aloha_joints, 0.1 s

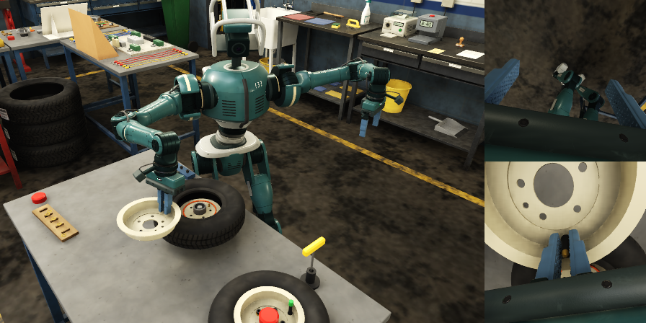R joints 92 53 -79 75 -101 100 73, 550 -400 196, 9 -13 -99, -80 -60 0, 11. L joints 144 80 -126 106 -77 104 -124, 372 428 246, 0 0 -100, 52 -85 0, 110. Torso joints 412. Base. Camera 1478 -487 922, -80 29 -53, 33 94 1
[2.505, 1.396, -2.199, 1.848, -1.350, 1.814, -2.162, 1.00, 1.599, 0.925, -1.372, 1.315, -1.769, 1.749, 1.281, 0.10, 0.412, 0.000, 0.000, 0.000]

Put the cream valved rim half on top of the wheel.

[2.500, 1.392, -2.202, 1.840, -1.350, 1.810, -2.168, 1.00, 1.602, 0.919, -1.374, 1.316, -1.777, 1.750, 1.285, 0.00, 0.412, -0.021, -0.014, 0.027]
